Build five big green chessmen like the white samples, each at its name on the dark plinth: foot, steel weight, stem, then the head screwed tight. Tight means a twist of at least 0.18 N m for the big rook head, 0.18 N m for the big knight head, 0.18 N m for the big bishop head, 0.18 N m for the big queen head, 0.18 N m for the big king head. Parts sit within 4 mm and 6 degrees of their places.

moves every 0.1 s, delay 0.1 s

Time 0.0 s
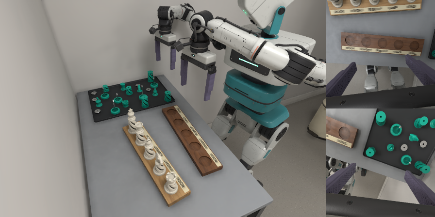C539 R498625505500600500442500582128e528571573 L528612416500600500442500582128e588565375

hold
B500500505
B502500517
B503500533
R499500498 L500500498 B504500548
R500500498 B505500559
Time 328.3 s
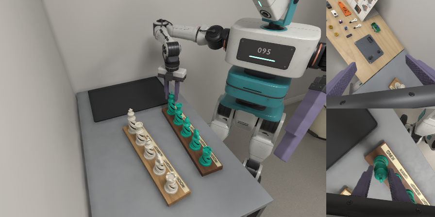C539 R506651457500600500596500471039e492583530 L562575297458582461409460513128e648551359

hold
hold
hold
R500500500501500500461
hold
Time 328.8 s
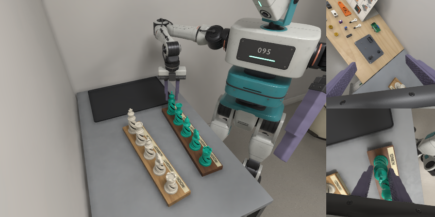C539 R506651457500600500600500500039e493582531 L562575297458582461409460513128e648551359

hold
hold
hold
hold
R500501500500507500500
R500503500500518500500
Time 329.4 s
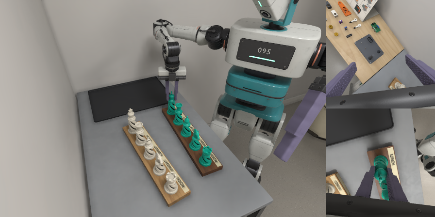C539 R506651457500600500600500499029e492583530 L562575297458582461409460513128e648551359

R500504500500532500500
R500505500500547500500
R500505500499556500500
R500505500499558500500
R500505500500559500500
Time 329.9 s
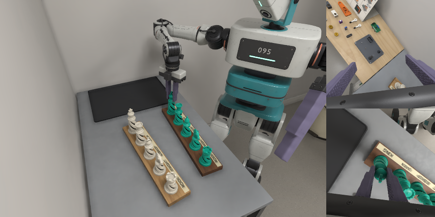C539 R506651457500600500570500428029e492583531 L562575297458582461409460513128e648551359

R500505500500559500500
R499505500500559500500
R499505500500559500500
R499505500500559500500
R499505500500559500500
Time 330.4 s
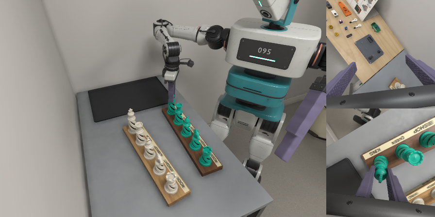C539 R506651457500600500466500406029e492583530 L562575297458582461409460513128e648551359

R499505501500560500500
R499505501500560500500
R499505501500559500500
R500505501500559500500
R500505501500559500500
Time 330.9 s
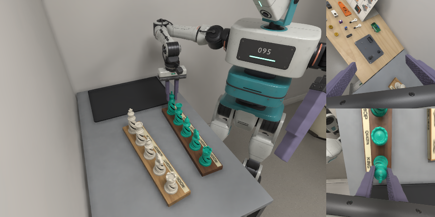C539 R506651456500600500402500479029e492583531 L562575297458582461409460513128e648551359

R500505501500559500500
R500505501500559500500
R500505501500559500500
R500505501500559500500
R500505501500559500500
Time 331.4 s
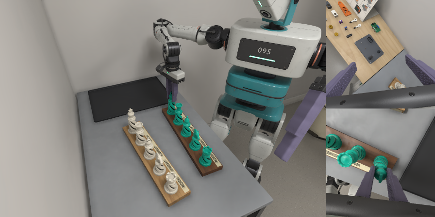C539 R506651456500600500447500585029e492583531 L562575297458582461409460513128e648551359

R500505501500559500500
R500505501500560499500
R500505500500560499500
R500505500500559500500
R501504500500552500500
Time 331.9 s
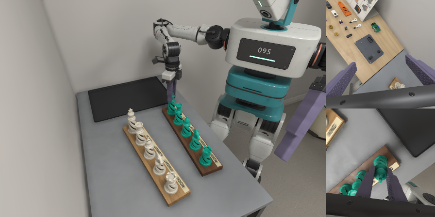C539 R506651457500600500553500585029e492583531 L562575297458582461409460513128e648551359

R500502500500540500500
R499501500500525500500
R499501500500511500500
hold
R499501500500501500500
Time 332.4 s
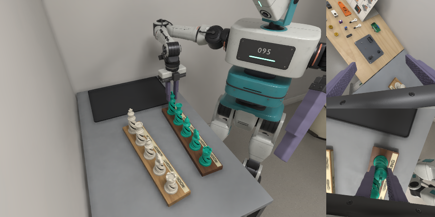C539 R506651457500600500588500547029e492583530 L562575297458582461409460513128e648551359

hold
R499501500500501500514
R499501500500500500510
hold
hold
R500500500
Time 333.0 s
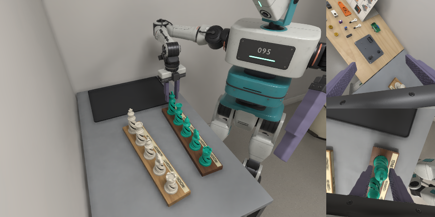C539 R506651457500600500588499547043e492583530 L562575297458582461409460513128e648551359

hold
R500500500499489500500
R500500499499468500500
R500500500500453501500
R500500500500449501500
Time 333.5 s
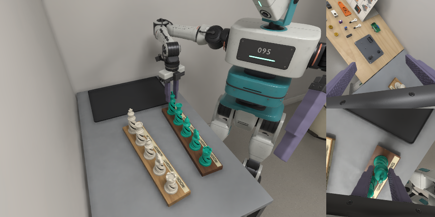C539 R506651457500600500569500573039e493582531 L562575297458582461409460513128e648551359

R500500500500449500500
R500500500501449500500
R500500500501449500500
R500500500500448500500
R500500500500460500500
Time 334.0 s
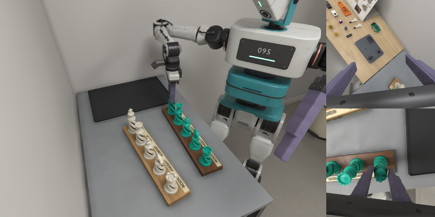C539 R506651457500600500478500597039e492583530 L562575297458582461409460513128e648551359

R500500501500481500500
hold
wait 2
R500500500500501500461
hold
R500500500500500500500
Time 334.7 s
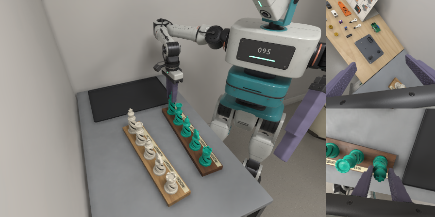C539 R506651457500600500453500588039e493582531 L562575297458582461409460513128e648551359

hold
hold
hold
R501502499500503500500
R501503500500510500500
R501504500500514500500
